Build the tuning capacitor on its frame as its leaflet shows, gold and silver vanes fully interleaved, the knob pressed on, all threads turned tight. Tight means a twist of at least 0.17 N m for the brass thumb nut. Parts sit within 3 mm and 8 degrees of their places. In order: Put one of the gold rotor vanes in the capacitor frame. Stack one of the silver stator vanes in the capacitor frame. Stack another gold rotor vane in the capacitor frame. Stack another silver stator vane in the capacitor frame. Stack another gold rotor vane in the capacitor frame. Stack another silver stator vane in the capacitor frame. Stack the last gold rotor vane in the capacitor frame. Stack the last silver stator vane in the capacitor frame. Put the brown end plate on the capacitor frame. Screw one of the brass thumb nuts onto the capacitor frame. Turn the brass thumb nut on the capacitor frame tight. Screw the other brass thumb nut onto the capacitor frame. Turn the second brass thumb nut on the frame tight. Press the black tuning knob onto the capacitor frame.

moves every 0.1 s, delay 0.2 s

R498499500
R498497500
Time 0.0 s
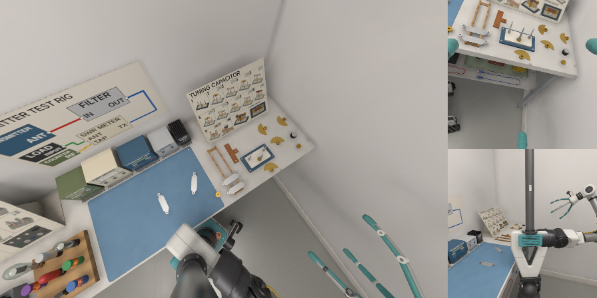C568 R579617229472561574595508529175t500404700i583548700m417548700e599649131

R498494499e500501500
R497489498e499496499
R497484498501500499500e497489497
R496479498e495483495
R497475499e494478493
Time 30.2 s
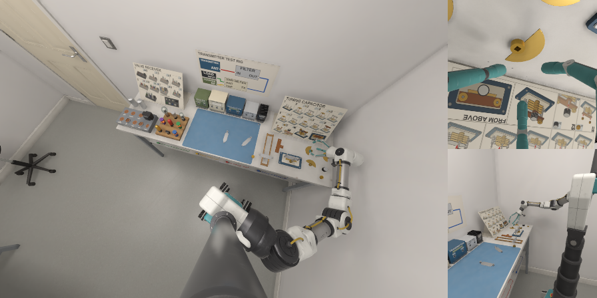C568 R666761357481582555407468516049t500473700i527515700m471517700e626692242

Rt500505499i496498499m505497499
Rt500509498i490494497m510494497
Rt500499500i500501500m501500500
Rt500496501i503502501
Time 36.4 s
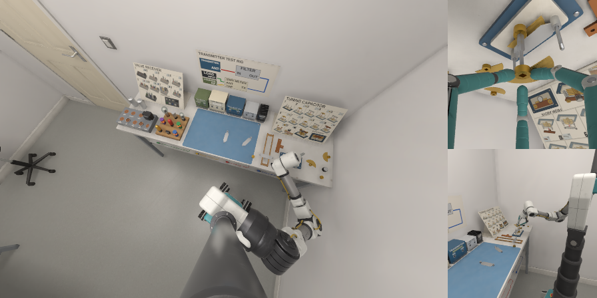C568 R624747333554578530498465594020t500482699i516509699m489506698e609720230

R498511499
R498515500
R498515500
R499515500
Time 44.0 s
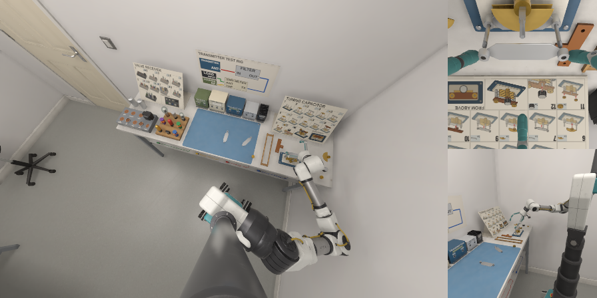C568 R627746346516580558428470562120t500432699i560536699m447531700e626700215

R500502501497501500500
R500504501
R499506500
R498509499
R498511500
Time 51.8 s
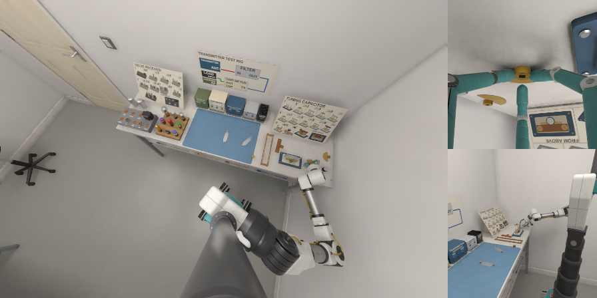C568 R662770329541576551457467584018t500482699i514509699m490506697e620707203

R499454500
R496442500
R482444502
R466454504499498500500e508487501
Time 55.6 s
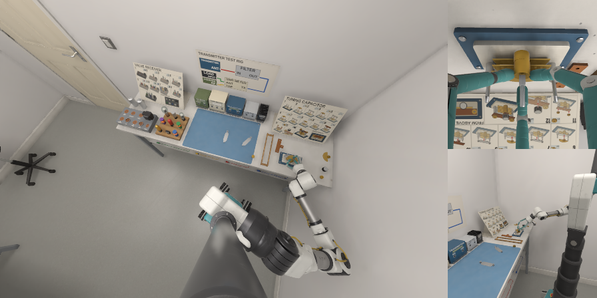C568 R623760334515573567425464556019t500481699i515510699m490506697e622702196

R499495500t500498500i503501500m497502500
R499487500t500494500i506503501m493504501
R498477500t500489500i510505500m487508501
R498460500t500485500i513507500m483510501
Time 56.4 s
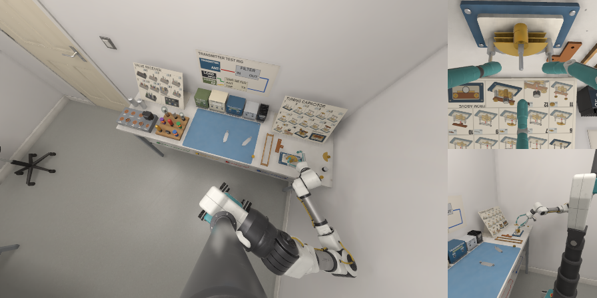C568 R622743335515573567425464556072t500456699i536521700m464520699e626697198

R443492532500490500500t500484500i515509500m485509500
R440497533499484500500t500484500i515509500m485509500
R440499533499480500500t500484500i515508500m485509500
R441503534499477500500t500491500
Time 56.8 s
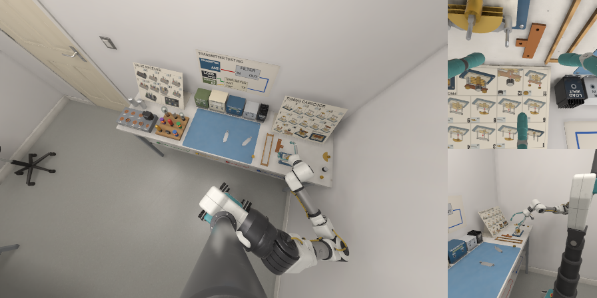C568 R602739346508573568419464547118t500433699i556533700m444532700e624704212

R441506534499476500500
R443511533499476499500
R443514533499476499500
R443517533499476499500
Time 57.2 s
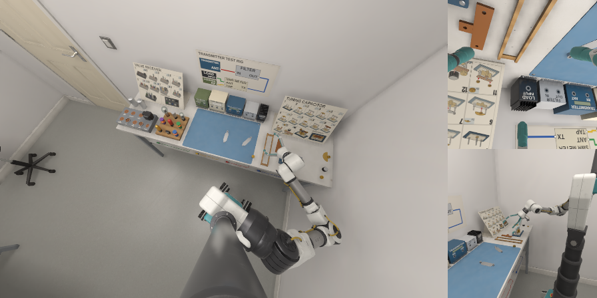C568 R580741358488574566409465523139t500424699i566538700m434538700e622706227

R443518533499476500500
R443519533499476499500
R444518533499477499500
R446518532499478499500
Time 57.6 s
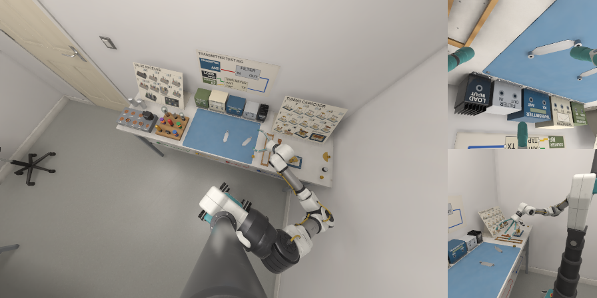C568 R558748369470575559406466495139t500424699i566538700m434538700e617707244

R451519529499479499500
R464519521499484499500
R479517512500489499500
R491511504
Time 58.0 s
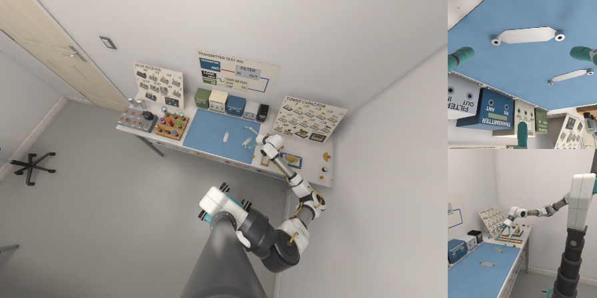C568 R540756378457576548410467472139t500424699i566538700m434538700e610705260

hold
R499501499
R499500500500500500500
hold
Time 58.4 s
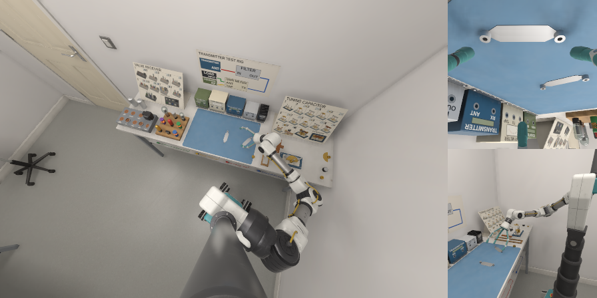C568 R538759379455576546411468467139t500424699i566538700m434538700e609705262

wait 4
R499500499
hold
hold
R499506499
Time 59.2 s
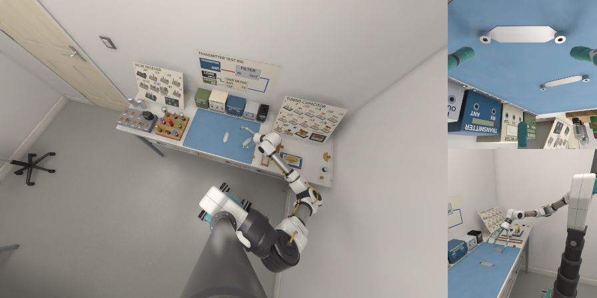C568 R538759379455576546411468467139t500424699i566538700m434538700e609705262

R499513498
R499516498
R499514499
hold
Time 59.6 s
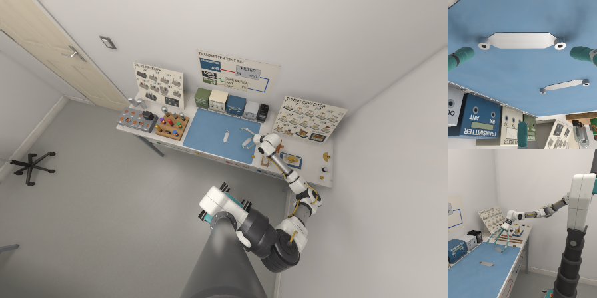C568 R539763379455576546411468467139t500424699i566538700m434538700e608707261

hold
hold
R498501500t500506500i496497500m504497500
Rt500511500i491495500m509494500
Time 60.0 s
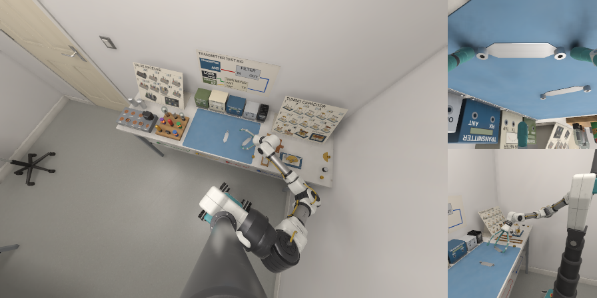C568 R539765379455576546411468467139t500424699i565538700m434538700e608707261

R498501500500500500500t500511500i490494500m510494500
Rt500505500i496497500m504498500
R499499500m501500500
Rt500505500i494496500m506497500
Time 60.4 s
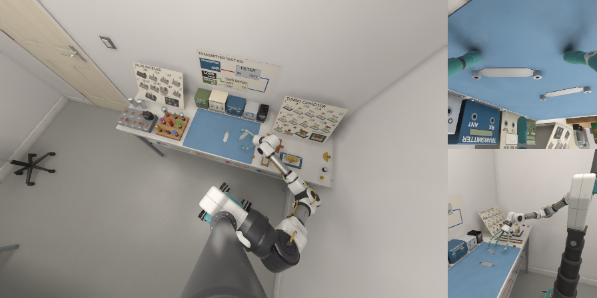C568 R538765379455576546411467467116t500436699i556533700m444532700e608708261

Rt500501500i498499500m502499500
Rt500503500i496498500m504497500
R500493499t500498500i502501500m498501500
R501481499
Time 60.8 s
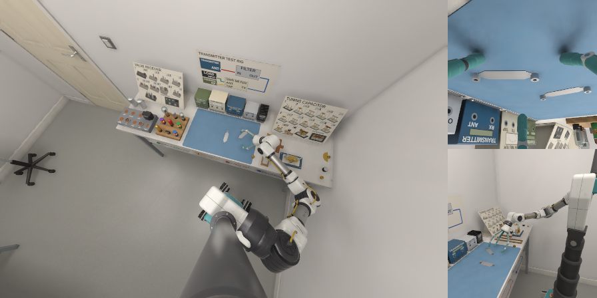C568 R539765379455576546411467467110t500439699i553531700m447530700e608708261

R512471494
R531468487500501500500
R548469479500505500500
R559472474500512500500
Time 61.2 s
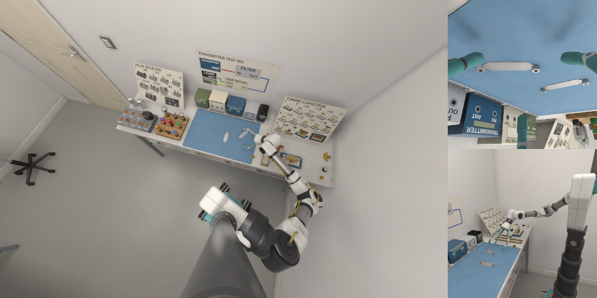C568 R544757377455576547411468468113t500437699i554531700m446531700e613704259

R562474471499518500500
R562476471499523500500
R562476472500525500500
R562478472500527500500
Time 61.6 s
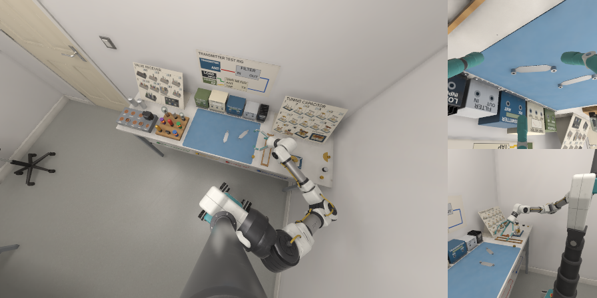C568 R566748368465577554407467486113t500437699i555531700m445531700e623700243

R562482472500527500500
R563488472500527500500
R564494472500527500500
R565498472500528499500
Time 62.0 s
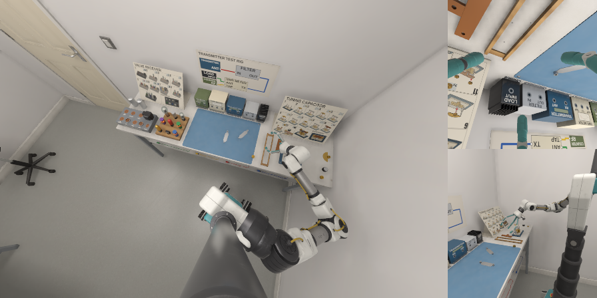C568 R591741359485576563407467517113t500437699i555531700m445531700e627698227

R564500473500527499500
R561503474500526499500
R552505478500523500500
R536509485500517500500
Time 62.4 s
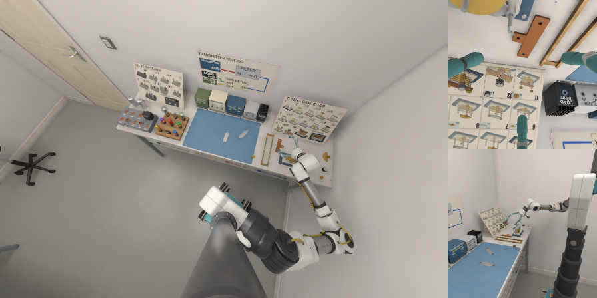C568 R616742350506576564418467547113t500437699i555531700m445531700e628697214

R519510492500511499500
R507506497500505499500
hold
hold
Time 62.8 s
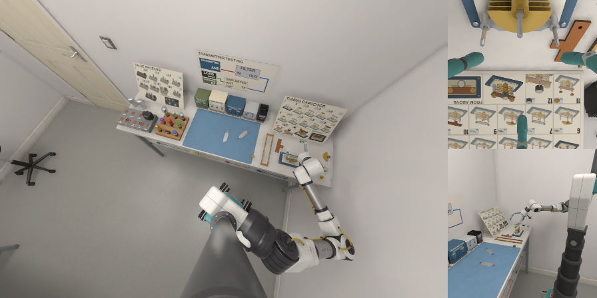C568 R627745346517576562427467560113t500437699i555531700m445531700e627698211

hold
R494489502t500494500i505503500m495503500
R487481506t500489500i510506500m490506500
R471481515500499500500t500489500i510506500m490506500
R454489525500497500500
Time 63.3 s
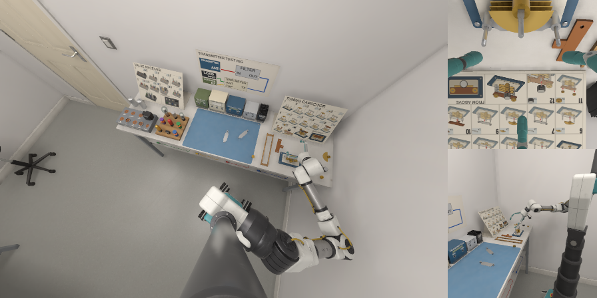C568 R625742346517576562427467560126t500431700i560535700m440534700e627698212

R442496532500492500500
R438498534500487499500t500499500e491510539
R437500534500482499500e493505536
R437503534501479500500
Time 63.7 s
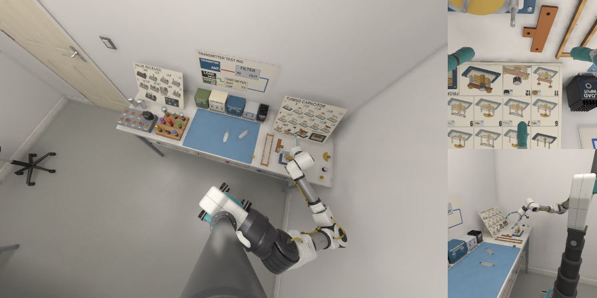C568 R607740356512576563422467554139t500425700i566538700m434538700e624703225

R438507534501477500500
R439510534501476500500
R440513534501476500500
R440514535501476500500
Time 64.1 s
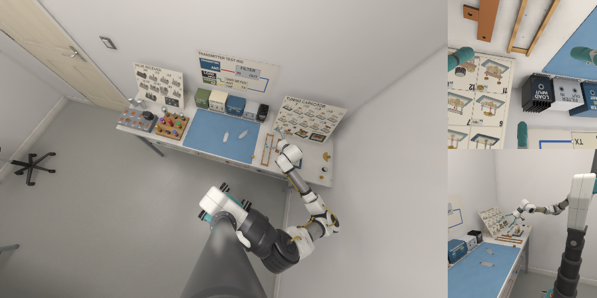C568 R584742369494576565410468530139t500424700i566538700m434538700e621704239

R440515535501477501500
R439515535501477501500
R439516535501477500500
R440515535501477500500
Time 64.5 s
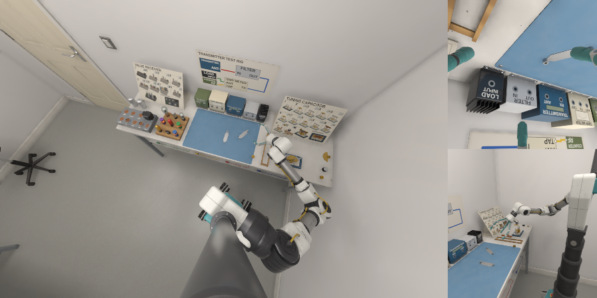C568 R561748381475575561406467503139t500424700i566538700m434538700e615705253

R442515534501478500500
R446516531501480500500
R460517523501484500500
R476517513500489500500
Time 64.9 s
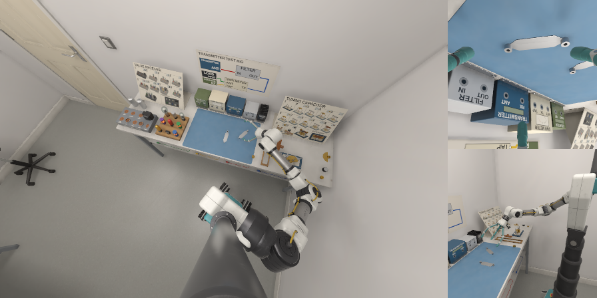C568 R539754392459575553409467476139t500424700i566538700m434538700e605702270

R490511505
hold
hold
hold
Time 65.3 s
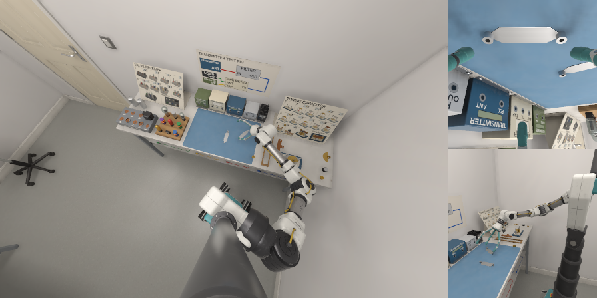C568 R533759395454575548411467468139t500424700i566538700m434538700e601702275

hold
R498506499
R497513499501500501500
R496517499
R497514499
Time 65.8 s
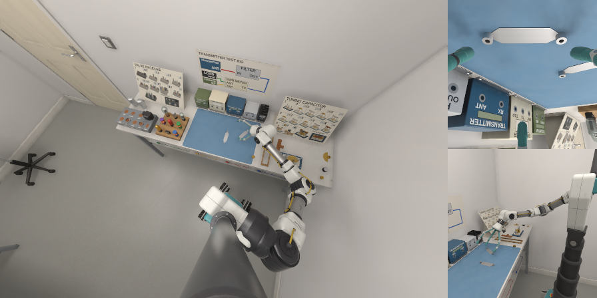C568 R533760395454575548411467468139t500424700i566538700m434538700e601703274

R498509499
hold
hold
Rt500503500i499499500m502499500
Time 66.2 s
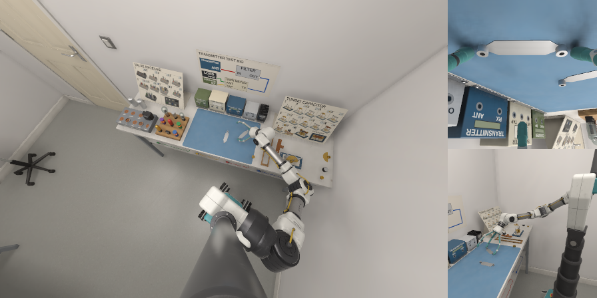C568 R533765395454574549412466467139t500424700i565538700m434538700e600705274

R499500500t500508500i494496500m507496500
Rt500512500i491493500m510494500
Rt500505500i491494500m508495500
Rt500499500i501500500m504498500
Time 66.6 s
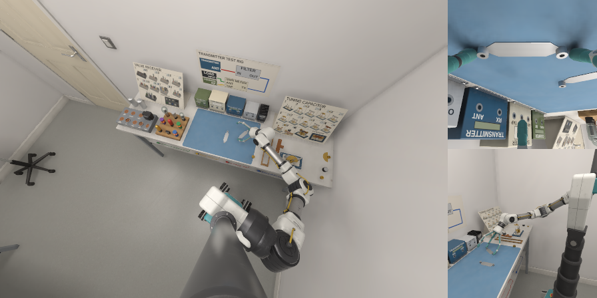C568 R533765395454574549412466467126t500431699i561536699m441534700e600705274

Rt500505500i497496500m503499500
R499497500t500508501i496495501m503498501
R500488499i494495501m503498501
R504477497i493494501m503498500
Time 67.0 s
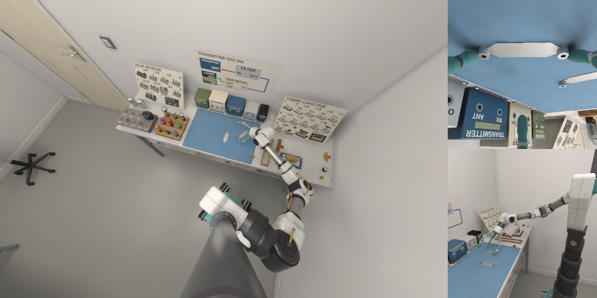C568 R533765395454574549412466467121t500433699i561537699m446531700e600705274

R520471488t500504500
R538471478500502500500
R553475469500506500500
R559477465500511500500
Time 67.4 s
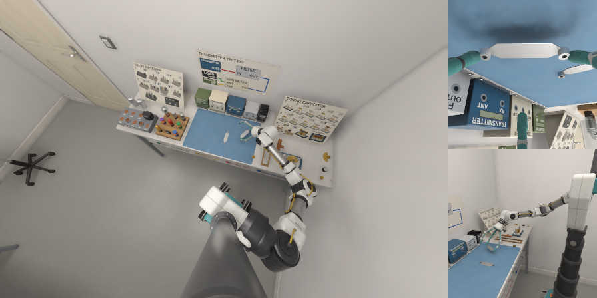C568 R540756391454574550411466468118t500433699i560537699m450529700e607701269

R560480463499516500500
R559480463499521500500
R558481463500523500500
R558480464500524500500
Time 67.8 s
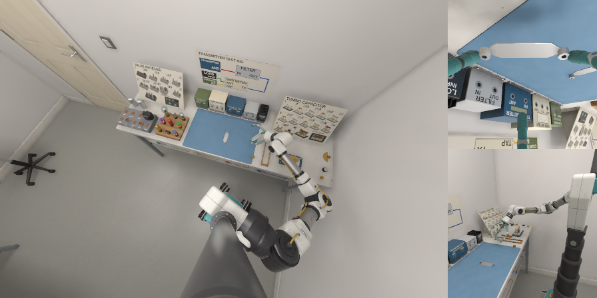C568 R562749380464574557407466485118t500433699i560537699m450529700e619700252

R558481464500524500500
R559483465500524500500
R559488465500524500500
R559493464500524499500t500506500i494492501
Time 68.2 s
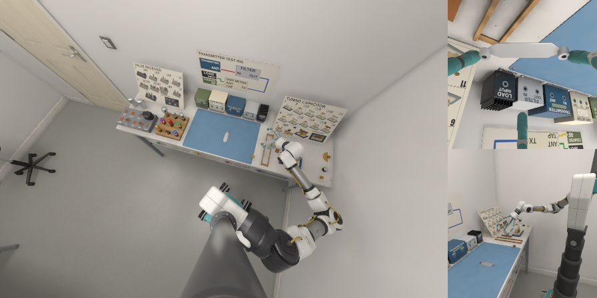C568 R585742368482574565407466513118t500433699i560537699m450529700e625699234

R560497464500524499500
R560500465500523500500
R558501466500522500500
R553503469500521500500
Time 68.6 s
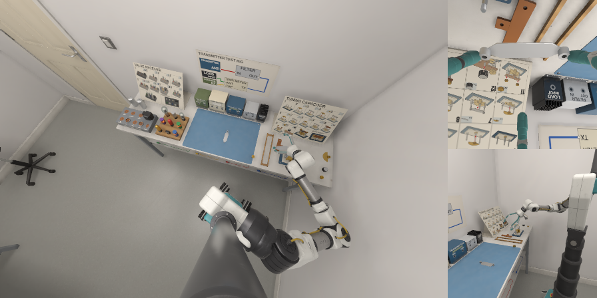C568 R609741355502574567415466540118t500433699i560537699m450529700e628698218

R540507476500516499500
R525510485500511499500
R511509493
hold
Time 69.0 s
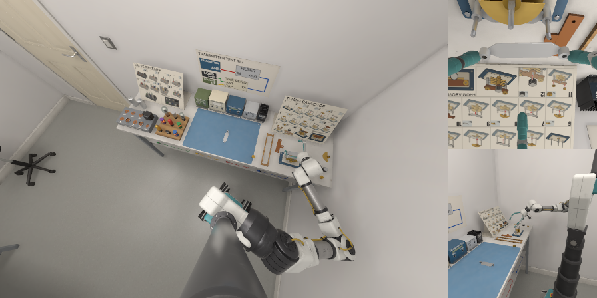C568 R626743346516574566425466557118t500433699i560537699m450529700e627698209

R499500500500501500500
hold
hold
R500500500498501500500
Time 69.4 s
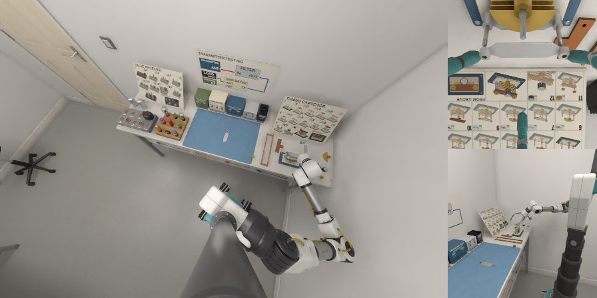C568 R627745346518574565427466559118t500433699i560537699m450529700e627698209

R501502500497502500500
R500504501497502500500
R499507500
R499510500499500500500
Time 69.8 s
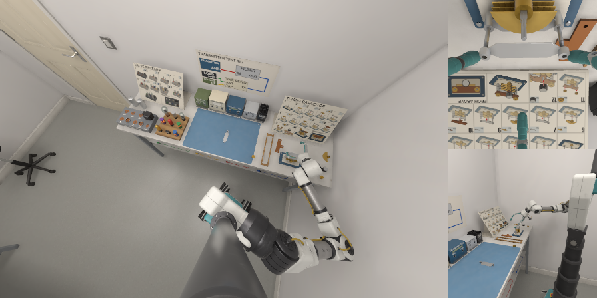C568 R627746346519575563428467561118t500433699i560537699m450529700e627699210

R499512499
R498514500
R498515500
R498513500
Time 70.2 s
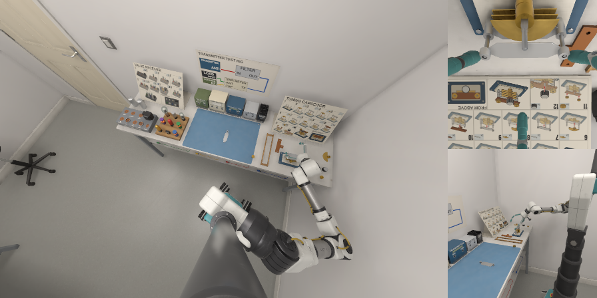C568 R627750346519576562428468561118t500433699i560537699m450529700e626700210

R499509500
R498504500
hold
hold
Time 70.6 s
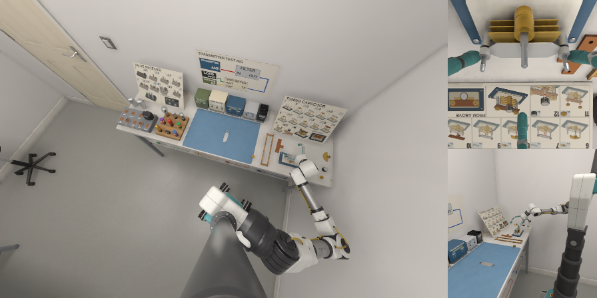C568 R627754346519576562428468561118t500433699i560537699m450529700e625702210

R499499500
hold
Rt500504501i496495501
Rt500501500i499498500
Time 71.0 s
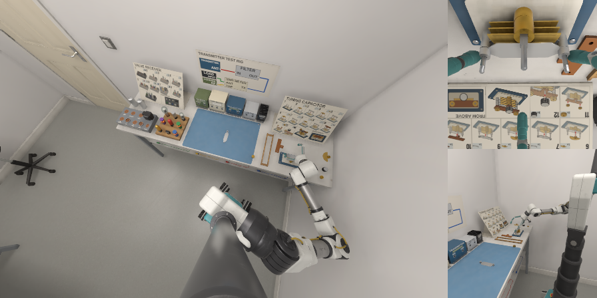C568 R627755346519576562428467561118t500433699i561537699m450529700e625702210

R499499500t500499500i501500500
Rt500499500i501500500m499501500
Rt500498500i501501500m498501500
R498497499t500498500i502501500m497502500
R498495499t500495500i505502500m493504500
R498486499t500491500i509504500m485509500
R498477498t500492500m486508500e508487497
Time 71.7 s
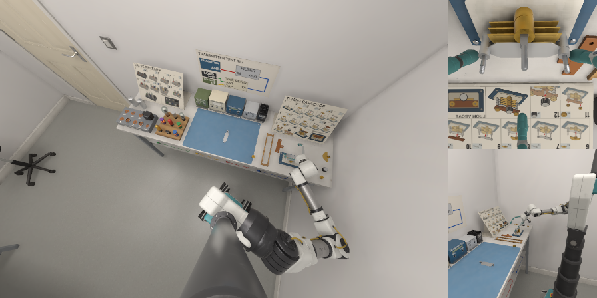C568 R627754346519576562428468561124t500430699i563539699m447531700e625702210

R497466494i503501500
R496463490i499498500
R496471492i498498500
hold
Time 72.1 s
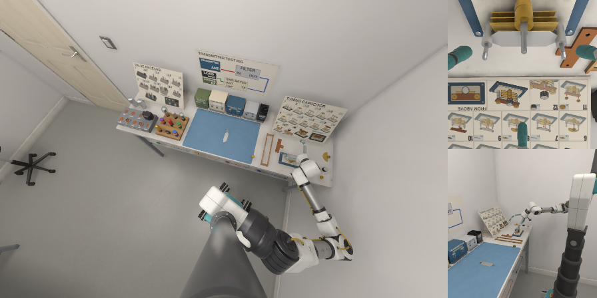C568 R627746344519576562428467561147t500421699i571542699m432539700e628697209

Ri499499500
hold
hold
R507496499t500503500i497499500m501499499
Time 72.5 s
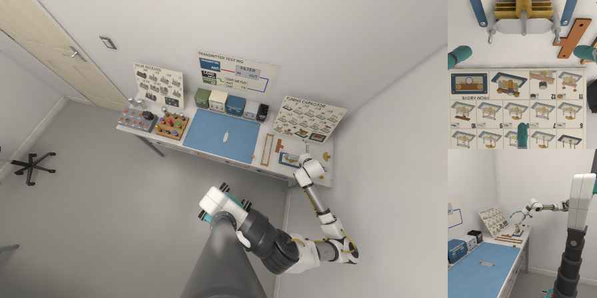C568 R627741343519576562428468561145t500421699i569540699m432539700e629695209

R519493500t500509500i493496500m506497499
R537493501500502500500t500513500i489494500m509495500
R550496502499504501500t500513500i489494500m511494500
R560498502498508501500t500513500i489494500m511494500
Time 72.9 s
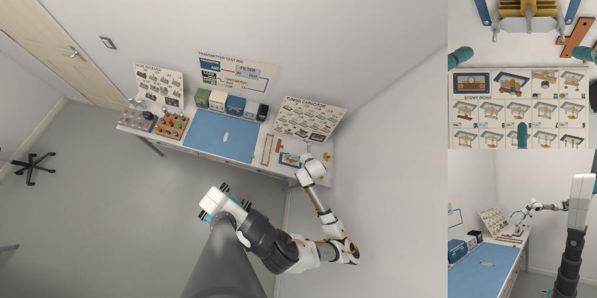C568 R631740343519576562428468561133t500428699i563537699m436537699e630693208

R564499502497512502500t500513500i489494500m510494500
R566502502496514502500t500512500i489494500m510494500
R565506503496515502500t500512500i490494500m510494500
R563515503495515503500t500512500i490494500m510494500
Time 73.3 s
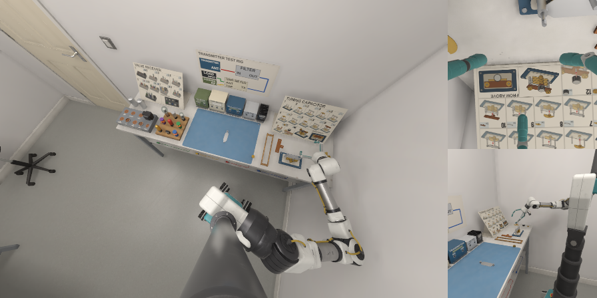C568 R653740344523578558436468570100t500446699i549529699m450529699e631690212

R560523502496516503500t500512500i490494500m510494500
R558530502496516503500t500512500i490494500m510494500
R556532502496516503500t500512500i490494500m510494500
R553532503496516503500t500510500i490494500m510494500
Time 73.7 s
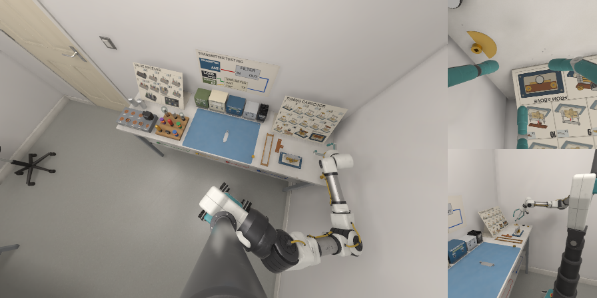C568 R677746344530582548451469582069t500462699i536521699m463521699e631691222

R547531502497515503500t500505500i491495500m510494500
R533528501498512502500t500503500i496497500m504498500
R518522500499508501500t500501500i500499500
R506512500t500505499i495497499m505497499
